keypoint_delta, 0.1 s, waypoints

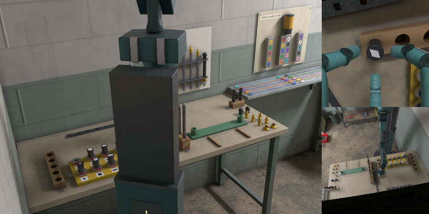R -139 887 1751, 0 100 -1, -25 -1 -97, 54, tips 0 -35 152, 30 18 152, -30 18 152. Base. Camera 990, -1 42 91, 100 3 0

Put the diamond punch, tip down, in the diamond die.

R499512500498500492502500509t500504500i496498500m504498500 B500500500
